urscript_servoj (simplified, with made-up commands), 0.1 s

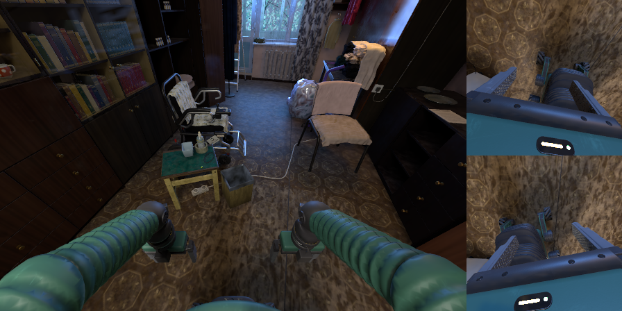R joints -13 -7 -11 138 -2 49 3, 314 -191 737, 0 0 -100, 0 -100 0, 110. L joints 4 -7 5 138 1 49 1, 314 189 736, 0 0 -100, 0 -100 0, 110. Torso joints 364. Base. Head 0 41. Camera 117 0 1359, 75 0 -66, 0 -100 0
right: servoj([-0.2194, -0.1279, -0.1857, 2.4167, -0.0294, 0.8508, 0.0542])
right: rq_move(0)
left: servoj([0.0616, -0.1235, 0.0865, 2.4168, 0.0151, 0.8491, 0.0143])
left: rq_move(0)
set_torso([0.364])
set_base([0.000, 0.000, 0.0000])
set_head([-0.0017, 0.7193])

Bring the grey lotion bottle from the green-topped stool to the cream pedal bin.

right: servoj([-0.2194, -0.1318, -0.1853, 2.4194, -0.0302, 0.8505, 0.0552])
left: servoj([0.0615, -0.1273, 0.0865, 2.4194, 0.0154, 0.8488, 0.0141])
set_base([0.034, 0.000, 0.0012])
set_head([0.0006, 0.7195])
